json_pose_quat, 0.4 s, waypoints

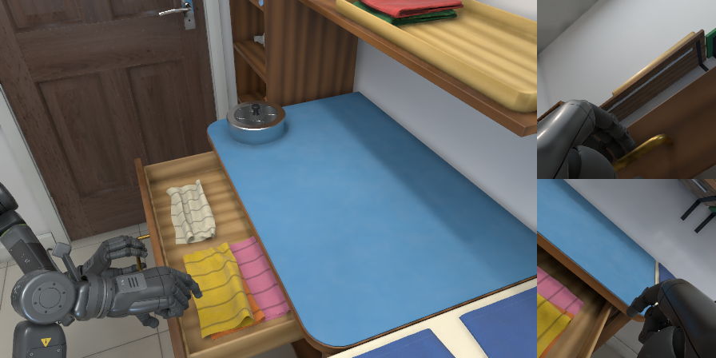R 449 -152 855, 33 4 -94, 93 12 33, 49, tips 15 3 124, 15 91 125, 6 44 74, -10 41 66, -21 39 60. L 382 155 678, 97 0 -25, -25 0 -97, 27, tips 15 -26 124, 21 -68 125, 4 -68 125, -12 -68 122, -27 -70 109. Base. Camera 478 -631 1470, 24 76 -61, 95 -32 -3
{"right": {"position": [0.449, -0.152, 0.855], "rotation": [0.113, 0.649, 0.741, 0.127], "gripper": 0.049, "thumb": [0.015, 0.003, 0.124], "index": [0.015, 0.091, 0.125], "middle": [0.006, 0.044, 0.074], "ring": [-0.010, 0.041, 0.066], "little": [-0.021, 0.039, 0.060]}, "left": {"position": [0.382, 0.155, 0.678], "rotation": [0.434, -0.558, 0.559, -0.433], "gripper": 0.027, "thumb": [0.015, -0.026, 0.124], "index": [0.021, -0.068, 0.125], "middle": [0.004, -0.068, 0.125], "ring": [-0.012, -0.068, 0.122], "little": [-0.027, -0.070, 0.109]}, "base": [0.000, 0.000, 0.000]}

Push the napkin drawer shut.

{"right": {"gripper": 0.048, "thumb": [0.015, 0.004, 0.124], "little": [-0.021, 0.039, 0.059]}, "left": {"gripper": 0.015, "thumb": [0.015, -0.032, 0.124], "index": [0.021, -0.061, 0.125], "middle": [0.004, -0.061, 0.125], "ring": [-0.012, -0.059, 0.122], "little": [-0.028, -0.061, 0.110]}}
